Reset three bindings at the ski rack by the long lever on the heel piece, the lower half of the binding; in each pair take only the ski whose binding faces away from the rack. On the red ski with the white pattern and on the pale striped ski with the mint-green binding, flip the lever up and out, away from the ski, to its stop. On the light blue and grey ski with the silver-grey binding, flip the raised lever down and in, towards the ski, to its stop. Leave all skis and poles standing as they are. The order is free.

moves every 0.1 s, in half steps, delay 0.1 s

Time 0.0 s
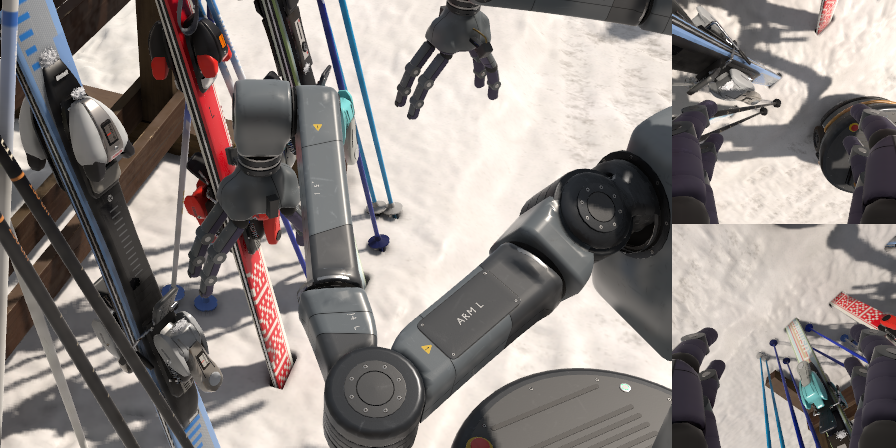C540 R569740634500600500412500452151t522413676i522587676m478587676r478413676e676688623 L489745518500600500588500547151t522588676i522412676m478412676r478588676e526705420

hold
R500494500 L500494500
R500482500e500482500 L500482500e500482500
R500466500e500466500 L500466500e500464500
R500454500e500456500 L500454500e500456500
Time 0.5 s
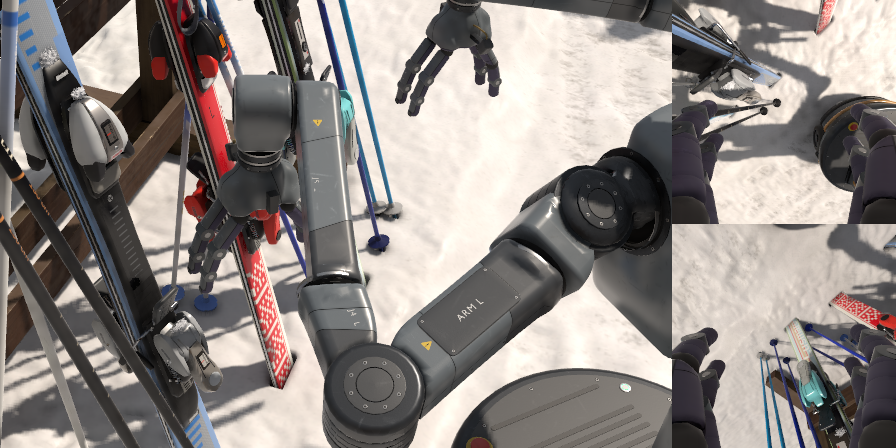C540 R569738634500600500412500452151t522413676i522587676m478587676r478413676e676686622 L489742518500600500588500547151t522588676i522412676m478412676r478588676e526704420

R502448499e500454500 L502446499e499458502
R500448500e500452500 L500446500e498456501
R500456500e500458500 L500456500e500458500
R500460500e500460500 L500462500e500458500
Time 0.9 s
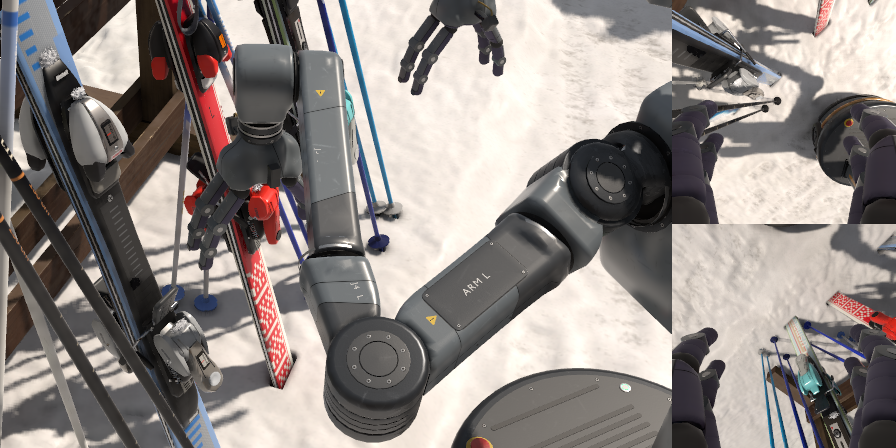C540 R569726634500600500412500452151t522413676i522587676m478587676r478413676e676676622 L489730518500600500588500548151t522588676i522412676m478412676r478588676e525694420

R500460500e500458500 L500462500e500458500
R502464499e500462500 L500464500e502460499
R502476499e502468499 L502474499e503462497
hold
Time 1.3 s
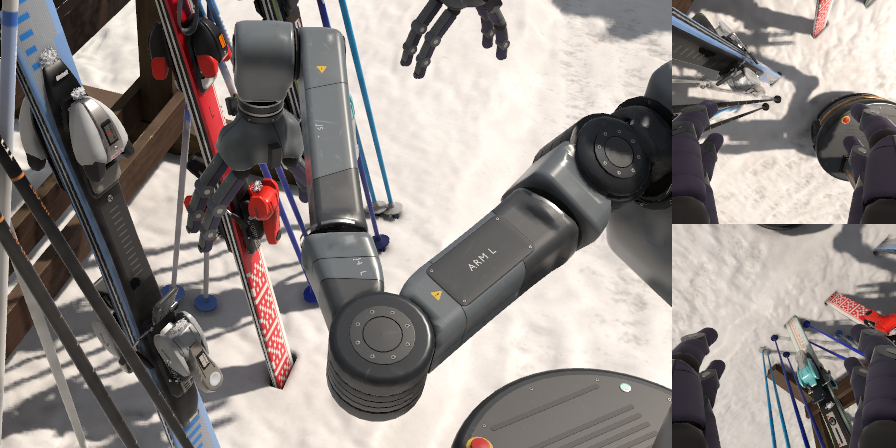C540 R569718634500600500412500452151t522413676i522587676m478587676r478413676e676667622 L489723518500600500588500547151t522588676i522412676m478412676r478588676e525685420

L500500500
hold
hold
hold
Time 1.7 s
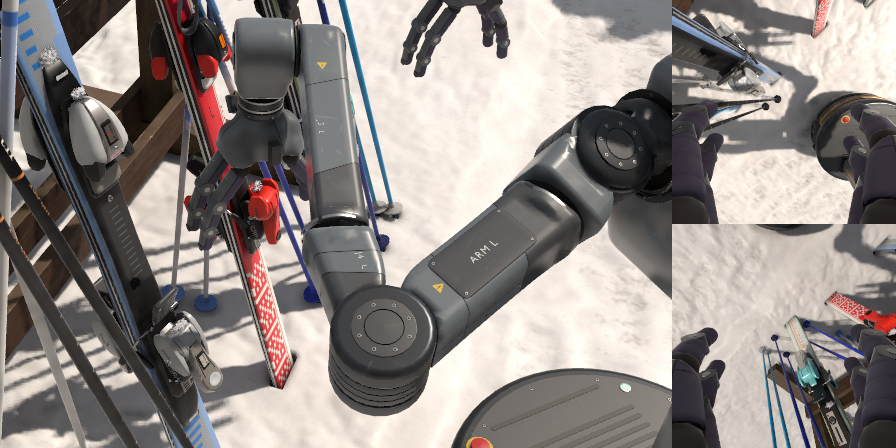C540 R569718634500600500412500452151t522413676i522587676m478587676r478413676e676665622 L489722518500600500588500547151t522588676i522412676m478412676r478588676e526683420

R500498500 L499502498502494499500
L499506496504486499500e510520497
L500510494504476501500e517534495
L502512493506470500500
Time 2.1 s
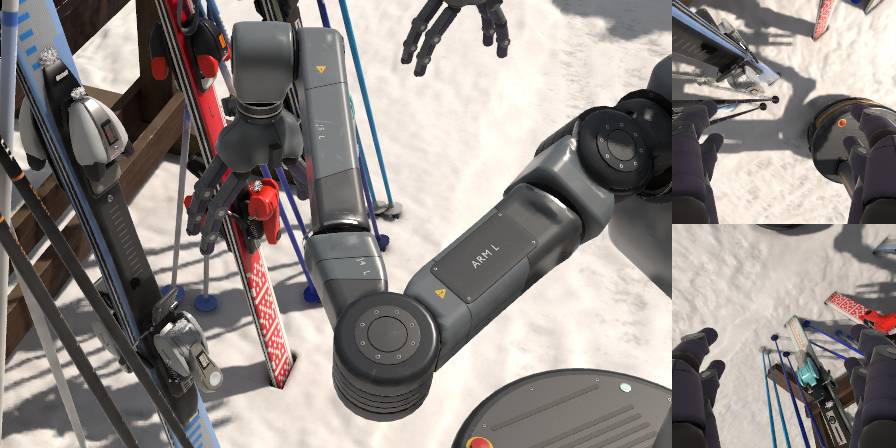C540 R569718634500600500412500452151t522413676i522587676m478587676r478413676e676665622 L489723518500600502584499554151t522588676i522412676m478412676r478588676e527685419

L502516493508466500500
L501516491508464500500
L501516491508464500500
L501516491508464500500
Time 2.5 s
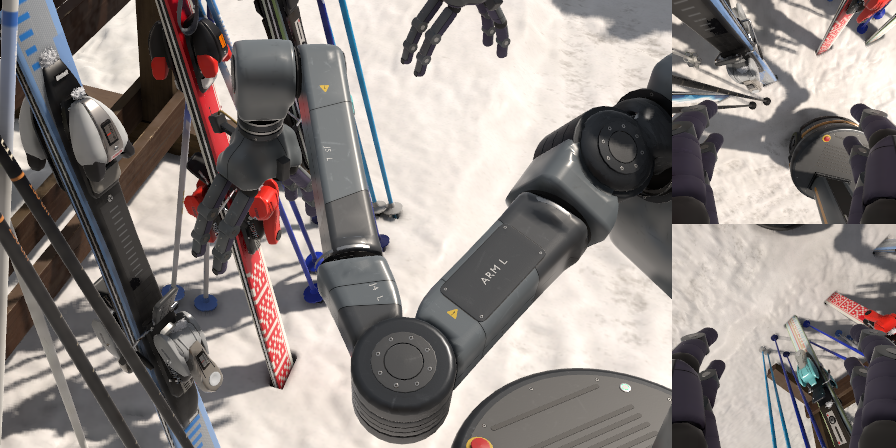C540 R569718634500600500412500452151t522413676i522587676m478587676r478413676e676665622 L489727516499600508567495574151t522588676i522412676m478412676r478588676e532690417

L501516491509466501500
L501516491507466502500
L501516491506464500500
L500516492508464500500e532536496
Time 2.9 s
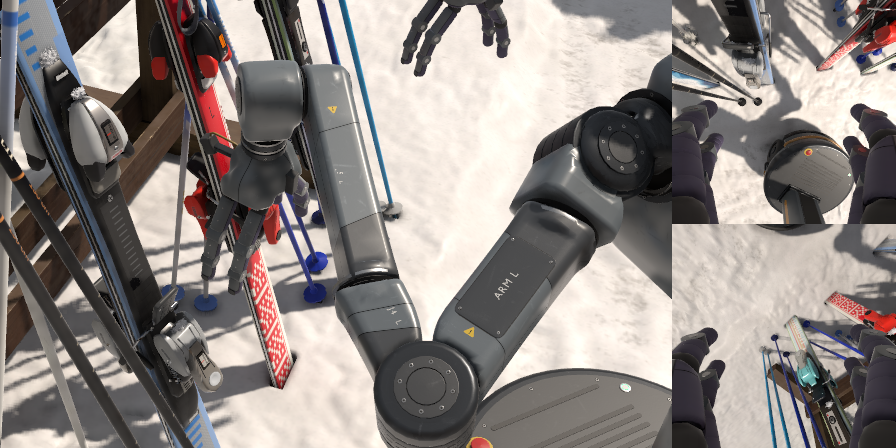C540 R569718634500600500412500452151t522413676i522587676m478587676r478413676e676665622 L489730514496599513545490589151t522588676i522412676m478412676r478588676e538695414

L501518491508464500500e535540498
L501518491508466500500
L501516491508466500500
L501516491508464500500e537532497
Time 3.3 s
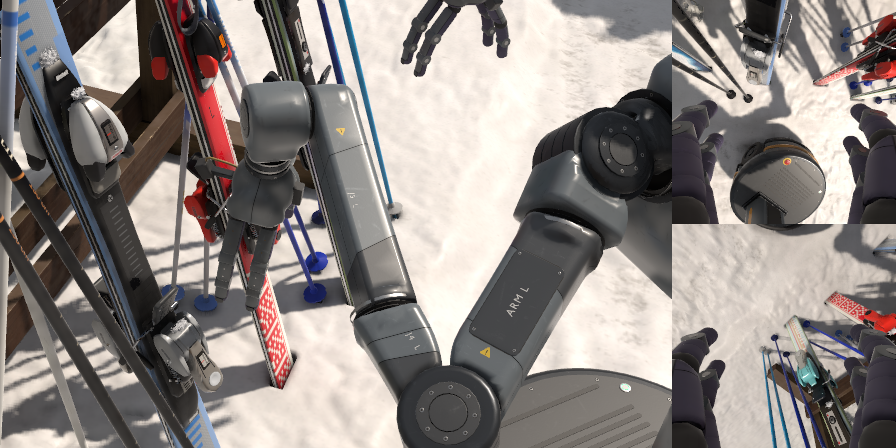C540 R569718634500600500412500452151t522413676i522587676m478587676r478413676e676665622 L489734513493598518520484597151t522588676i522412676m478412676r478588676e546702412

L501516491506464500500e537544505
L502516493506466500500e535536506
L503514495506470500500
L500512492506472500500e534546517
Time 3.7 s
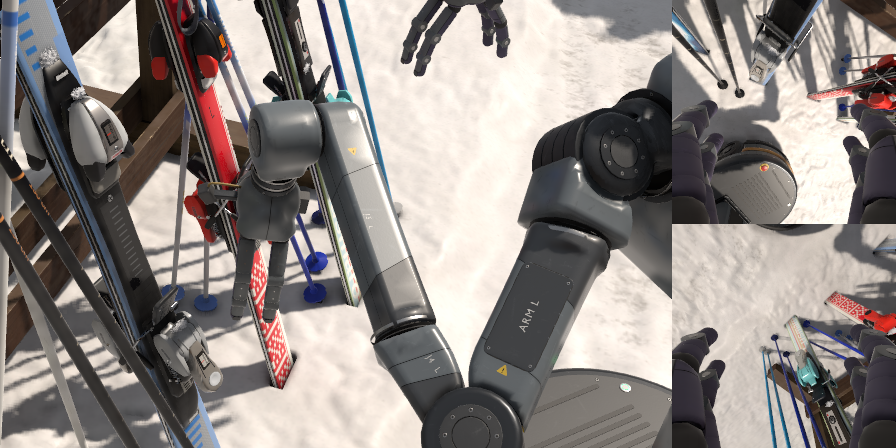C540 R569718634500600500412500452151t522413676i522587676m478587676r478413676e676665622 L489738511488597521493478597151t522588676i522412676m478412676r478588676e553710413

L500514492506474500500e548594554
L500514494506474500500e557620589
L501512498504474501500e556608600
L503514495504472501500e554588601
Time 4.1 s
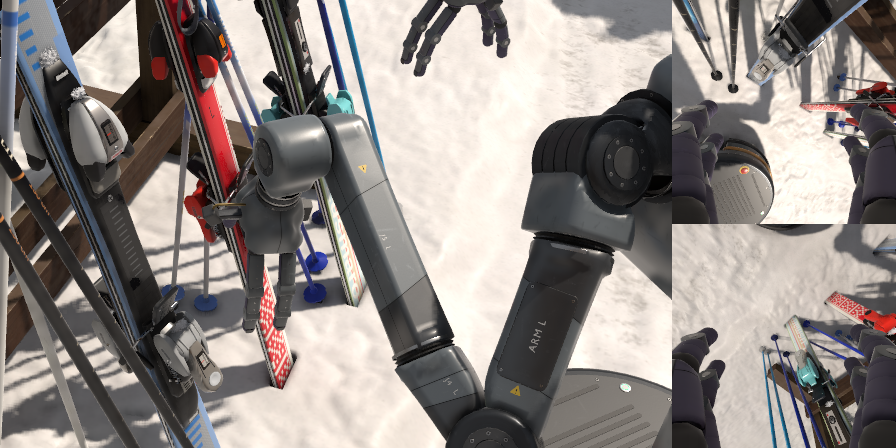C540 R569718634500600500412500452151t522413676i522587676m478587676r478413676e676665622 L489741510484596523474473593151t522588676i522412676m478412676r478588676e564727423

L502516493506468500500e557572598
L502518493506464500500e555558590
L502516493506464500500e551542579
L502516493506464500500e548530569
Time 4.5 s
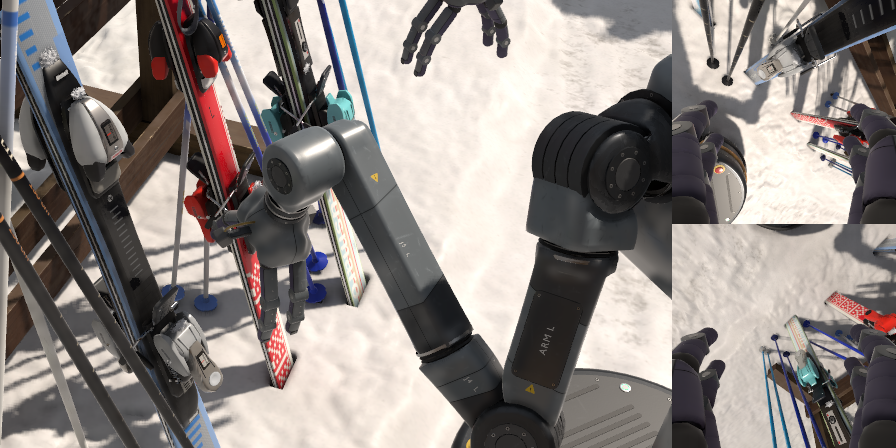C540 R569718634500600500412500452151t522413676i522587676m478587676r478413676e676665622 L489744508478595523452469582151t522588676i522412676m478412676r478588676e576743444

L502518493506464500500e545520553
L500518492506464500500e545516557
L500516492508464500500e547518580
L502518493510466497500e550516596
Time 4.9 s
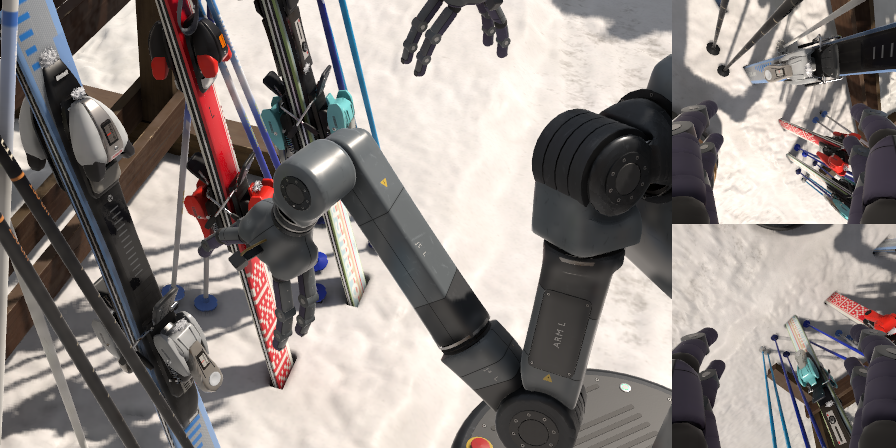C540 R569718634500600500412500452151t522413676i522587676m478587676r478413676e676665622 L489748507472593522431464563151t522588676i522412676m478412676r478588676e587749458

L501520491511466497500e547510601
L500520492513466496500e543502600
L500516494510476497500e528498573
hold
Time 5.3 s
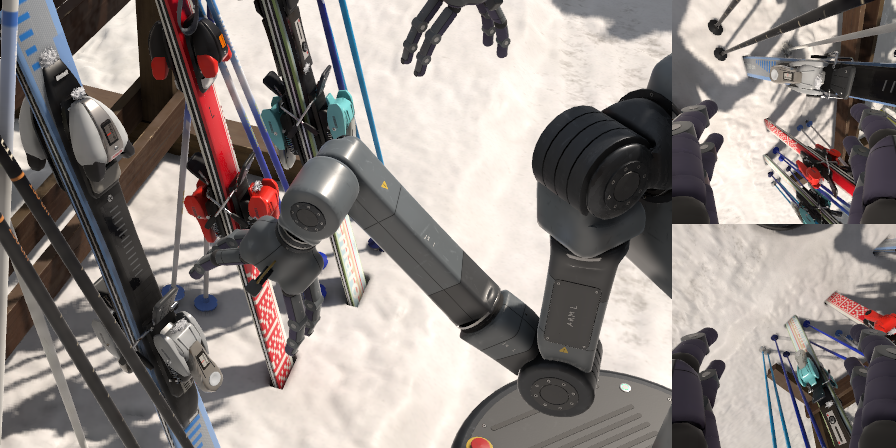C540 R569718634500600500412500452151t522413676i522587676m478587676r478413676e676665622 L489752505469592524417462541151t522588676i522412676m478412676r478588676e597751480

L499500498500498500500
hold
L500500500
hold
Lt500491504i500505502m500505502r500495502
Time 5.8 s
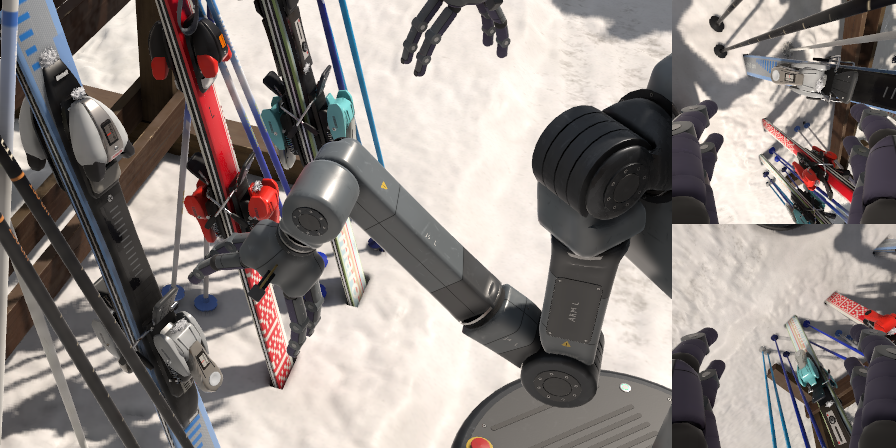C540 R569718634500600500412500452151t522413676i522587676m478587676r478413676e676665622 L489752505469592524416462539151t522588676i522412676m478412676r478588676e599751484

Lt500456512i500517507m500517507r500483507
Lt500418508i500554512m500554512r500446512
Lt500394488i500566509m500566509r500434509
Lt500410472i500562502m500562502r500438502
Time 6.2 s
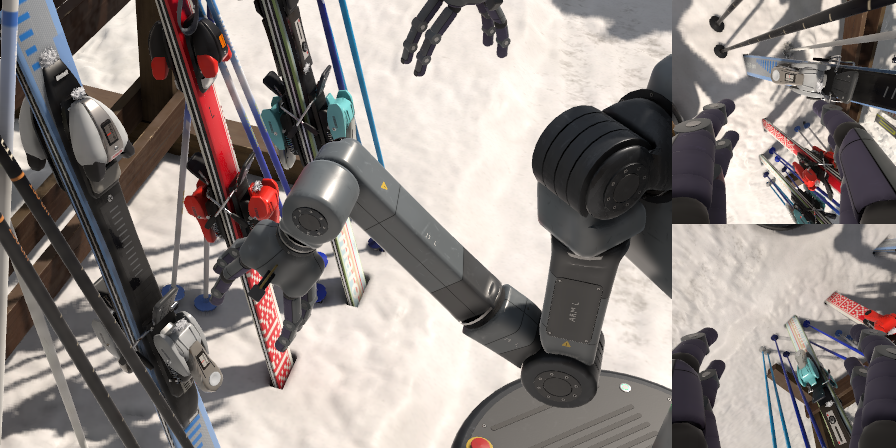C540 R569718634500600500412500452151t522413676i522587676m478587676r478413676e676665622 L489752505469592524416462539065t522527688i522443686m478443686r478557686e599751484

Lt500448475i500534499m500534499r500466499
Li500511499m500508500r500492500
Lt498479485i500512499m500500499r500500499
Lt494493493i500534485m500506490r500495490
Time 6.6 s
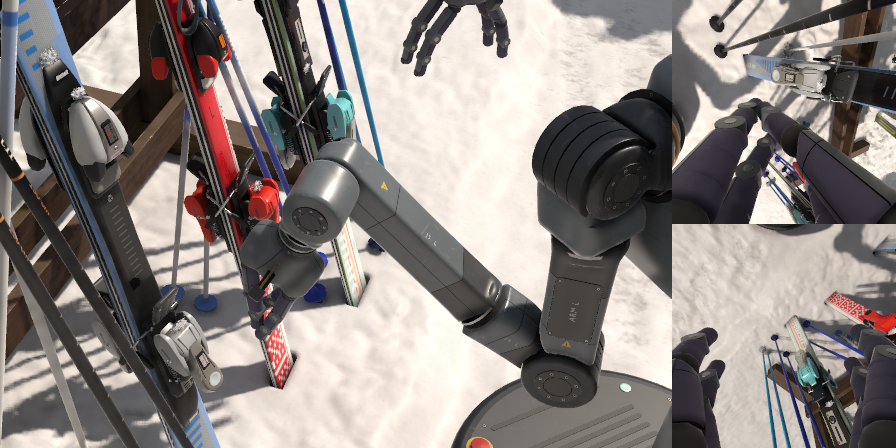C540 R569718634500600500412500452151t522413676i522587676m478587676r478413676e676665622 L489752505469592524416462539000t522476674i522464689m478485687r478515687e599751484

Lt485512501i500528467m500507468r500488469
Lt483520501i500523449m500502451r500498451
Lt484525502i500516452m500496454r500504456
Lt493515500i500503470m500496474r500507471
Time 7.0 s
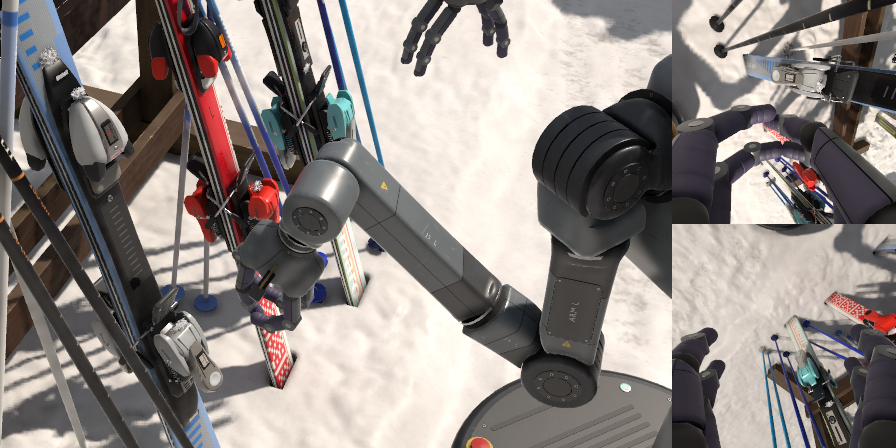C540 R569718634500600500412500452151t522413676i522587676m478587676r478413676e676665622 L489752505469592524416462539000t506490675i522488653m478491650r478507651e599751484

Lt496508500i500496488m500500487
Li500498494m500497496r500504496
Lt499500500r500502498
L499504498499504502500t500498500i500500498
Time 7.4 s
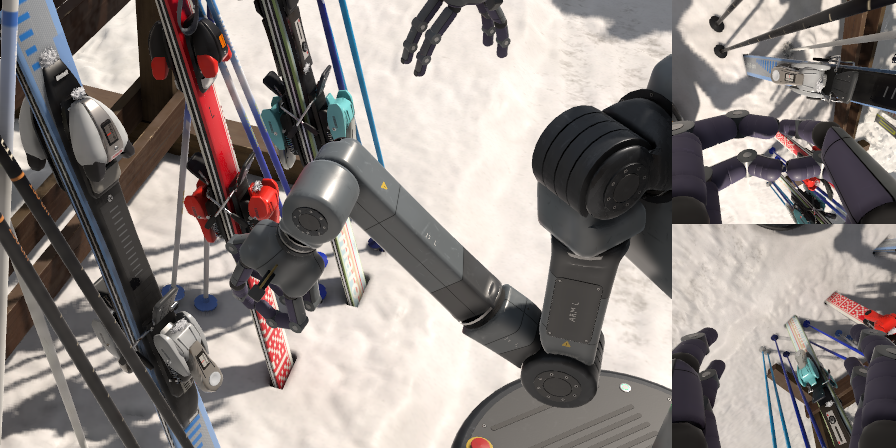C540 R569718634500600500412500452151t522413676i522587676m478587676r478413676e676665622 L489752505469592524416461539000t500502675i522485632m478488630r478513631e599751484

L497512497497510503500r500500499
L496522495494516506500i500501499e514498464
L494530494491522511500e523496445
L493536492491528513500t500500501e527492444
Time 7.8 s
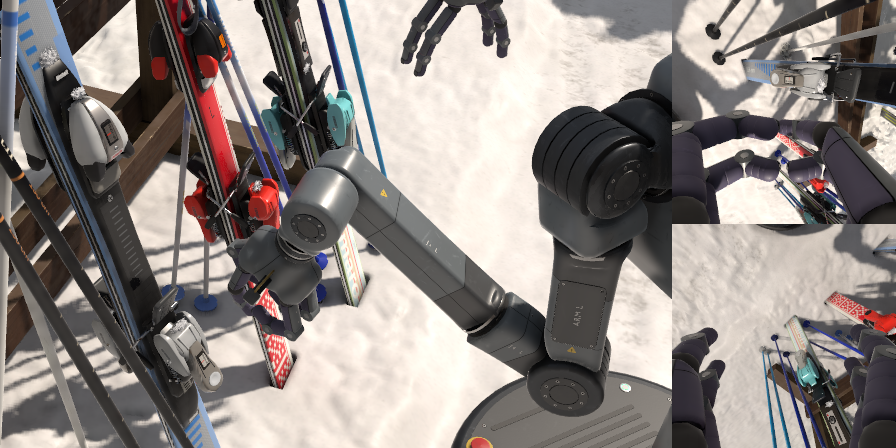C540 R569718634500600500412500452151t522413676i522587676m478587676r478413676e676665622 L488756504468592523422460548000t500500675i522486631m478487630r478514630e600751480

L493538490491532513500
L491540490490532514500
L491540490490530514500
L493540490490530514500
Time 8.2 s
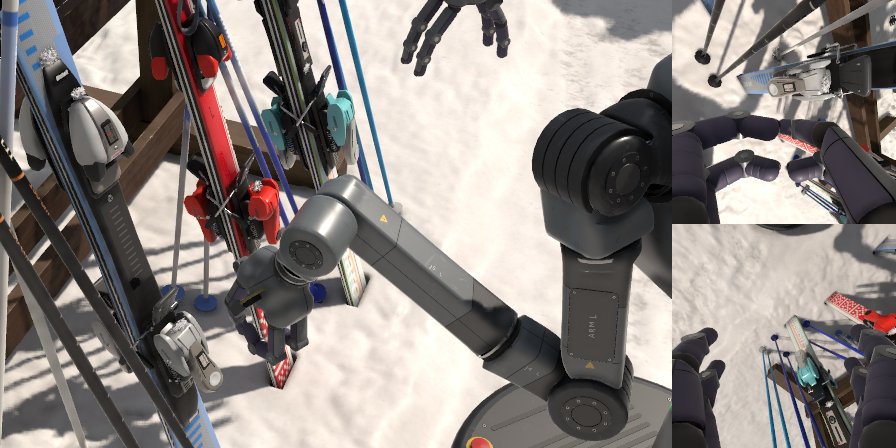C540 R569718634500600500412500452151t522413676i522587676m478587676r478413676e676665622 L486764502464590525439458567000t500500676i522486630m478487630r478514630e606749469

L493540490490530516500e524486455
L491540490492530515500e517482440
L491540490491530513500e512480436
L493538490490530514500e509480447
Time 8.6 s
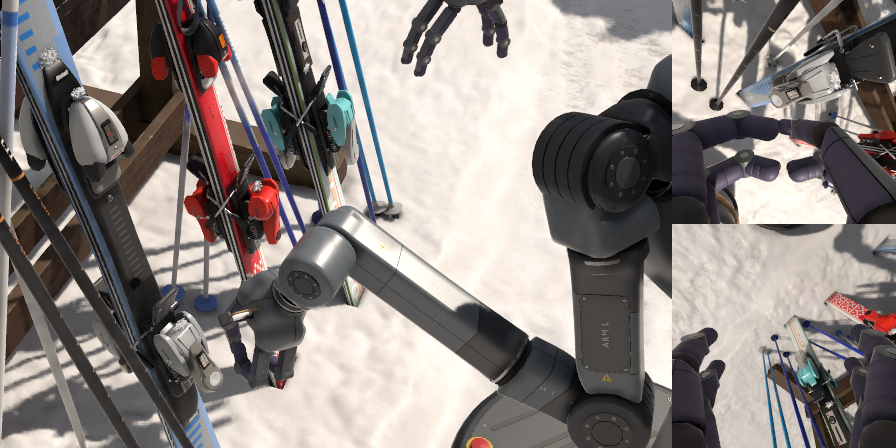C540 R569718634500600500412500452151t522413676i522587676m478587676r478413676e676665622 L484773500461588527461458582000t500500676i522486630m478487630r478514630e610746458

L493540490490532514500
L486544496491526513500
L478552505495518510500
L478550511497510505500
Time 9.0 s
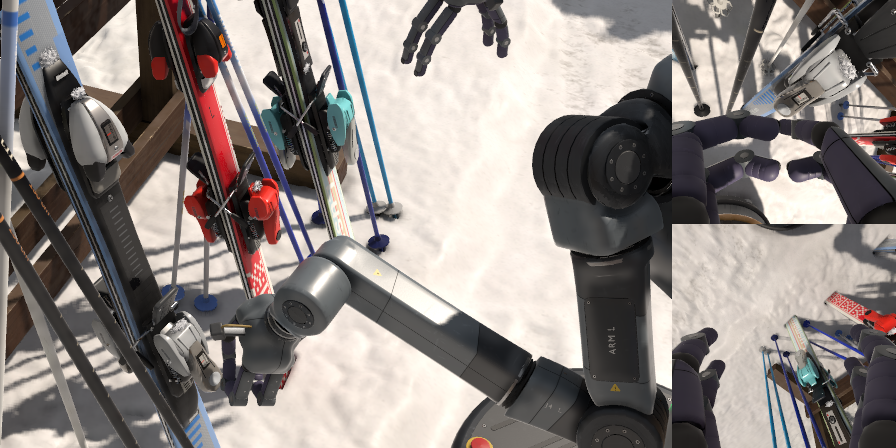C540 R569718634500600500412500452151t522413676i522587676m478587676r478413676e676665622 L481783499458586529483462591000t500500676i522486630m478487630r478514630e610743449

L481540512
L485528511e484506503
L488522510
L490522507
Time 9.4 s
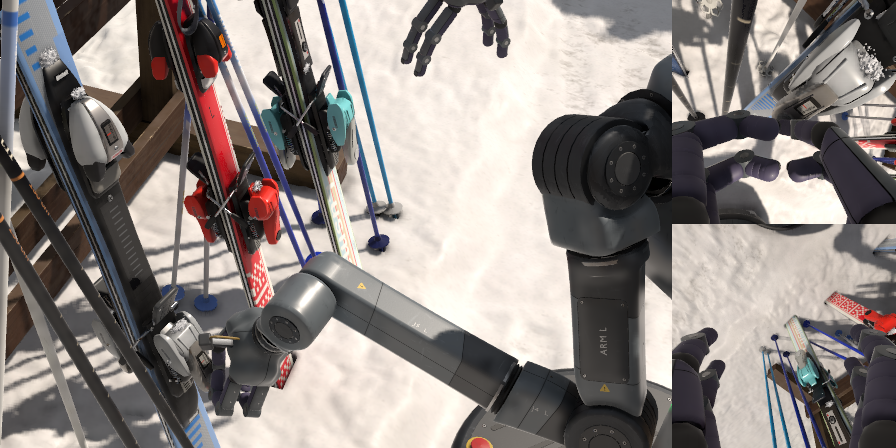C540 R569718634500600500412500452151t522413676i522587676m478587676r478413676e676665622 L477791501458586529486462592000t500497675i522486630m478487630r478514630e607744449

L486526508t500505502
L487524506t500508504
L492518507t500509505
Lt500513507
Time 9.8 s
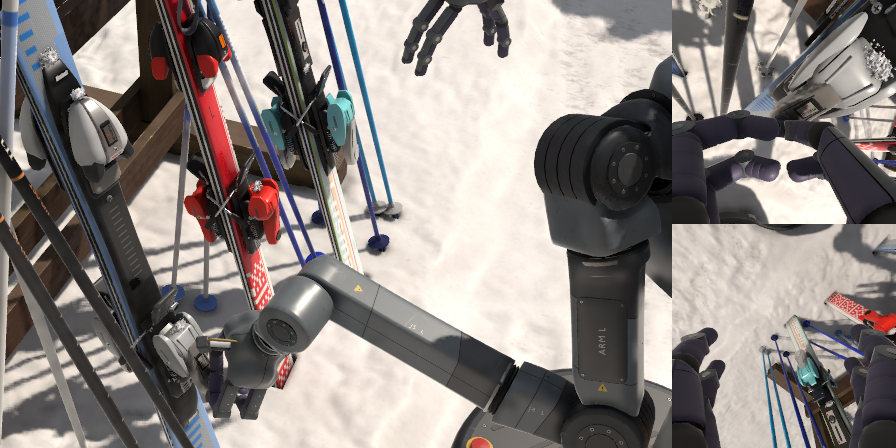C540 R569718634500600500412500452151t522413676i522587676m478587676r478413676e676665622 L476793502458586529486462592000t501489670i522486630m478487630r478514630e606744450

Lt500515508
L491516505t500516509
L490520507t500518509
L486526510t500519510
L483532512t500519509
L481538512t500520510
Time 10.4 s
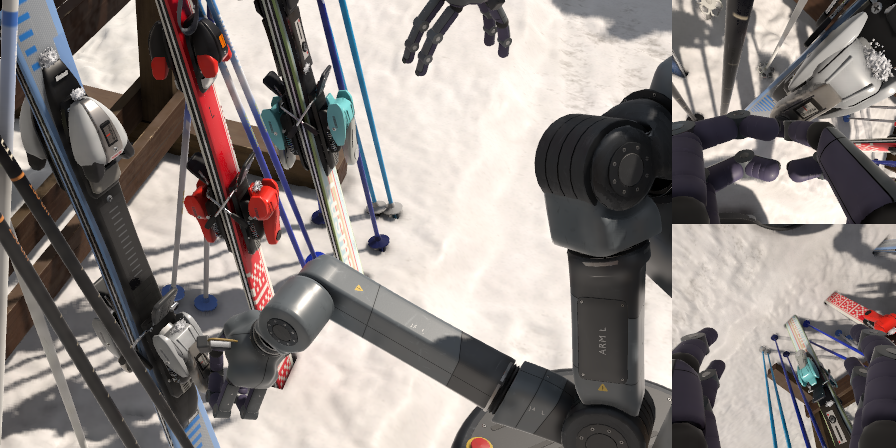C540 R570718634500600500412500452151t522413676i522587676m478587676r478413676e676665622 L476793502457586529486462592000t500488670i522486630m478487630r478514630e606744450

L481538512t500527512
Lt500529513
Lt500532514
Lt500534515
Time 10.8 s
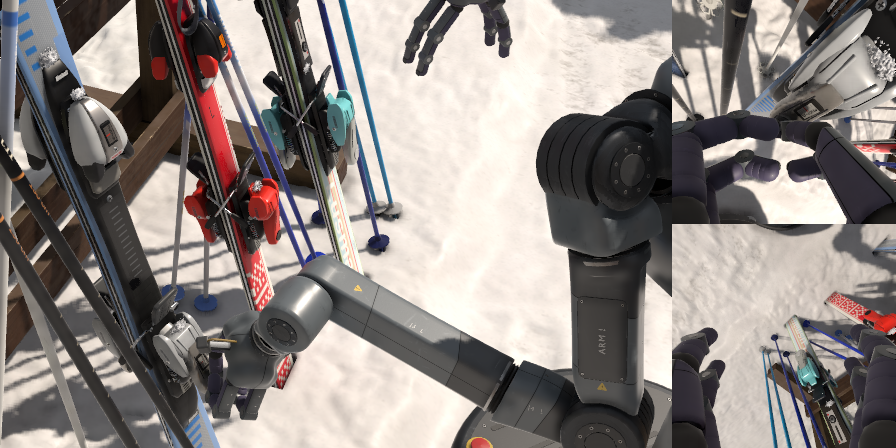C540 R570718634500600500412500452151t522413676i522587676m478587676r478413676e676665622 L476794502457586528486463592000t501485668i522486630m478487630r478514630e606745451

Lt500536515
L479530513t501539516
L473528514t501541516
L472526517t501543516
Lt501546516
Lt501548517
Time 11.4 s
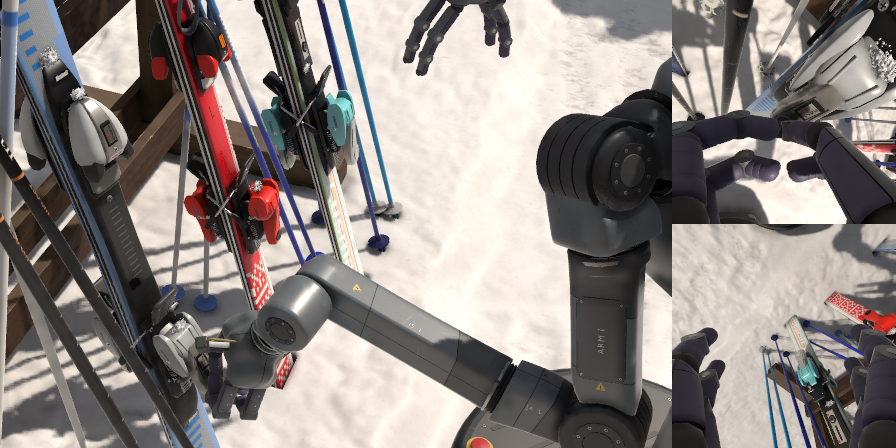C540 R570717634500600500412500452151t522413676i522587676m478587676r478413676e676665622 L476794502458587528485463592000t501486668i522486630m478487630r478514630e605745451

Lt501550517
L472526517
R492508500 L472530517t501550517
R492516500e500510500 L472538519t502550516e478516503
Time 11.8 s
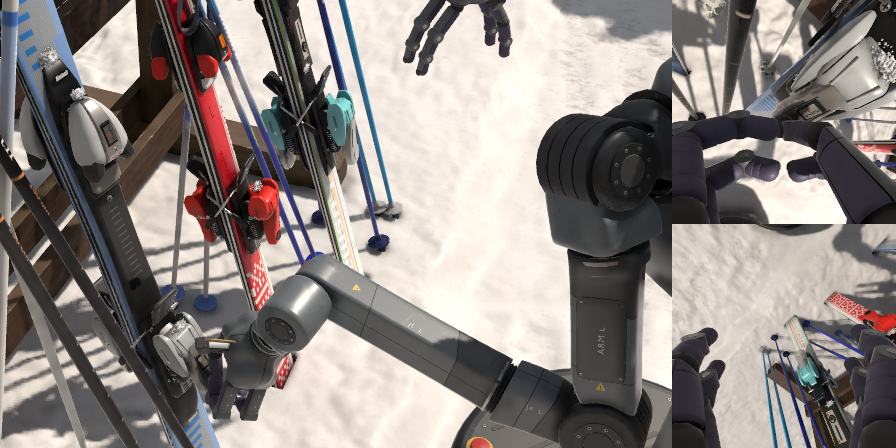C540 R570717634500600500412500452151t522413676i522587676m478587676r478413676e676665622 L476794501458587527485464592000t500488669i522486630m478487630r478514630e605745451

R492520502e500516500 L470544519t502551516e478522503
R492516502 L471546521e477520507
R490506501 L494510502499500498500t502550516
hold
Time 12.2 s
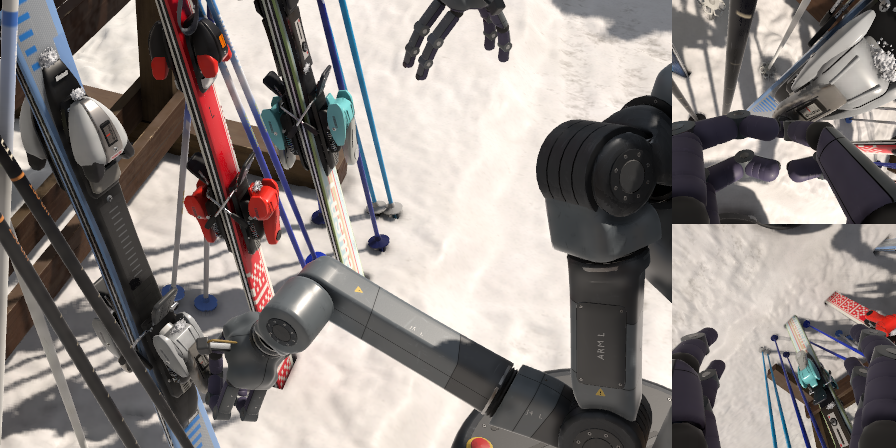C540 R570720634500600500412500452151t522413676i522587676m478587676r478413676e676668622 L476793501458587527485464592000t500490671i522486630m478487630r478514630e605747450

Lt503544512
hold
hold
R496504501 L494500514
